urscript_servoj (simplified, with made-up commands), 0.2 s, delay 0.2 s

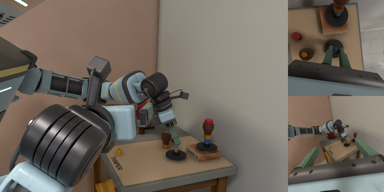R joints 66 22 -5 118 -82 76 -33, 481 -101 279, 14 99 -9, 99 -13 10, 110. L joints 94 43 -57 94 -125 88 44, 635 280 69, 40 2 -92, 5 -100 1, 19. Torso joints 359. Base. Camera 546 -572 416, -3 97 -22, 100 4 2
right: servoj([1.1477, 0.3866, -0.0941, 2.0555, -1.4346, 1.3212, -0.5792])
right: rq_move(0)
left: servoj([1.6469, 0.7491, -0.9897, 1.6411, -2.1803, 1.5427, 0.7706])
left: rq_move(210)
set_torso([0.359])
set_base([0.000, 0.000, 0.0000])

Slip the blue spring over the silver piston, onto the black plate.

left: servoj([1.6310, 0.7491, -0.9943, 1.6381, -2.1913, 1.5257, 0.7716])
left: rq_move(224)
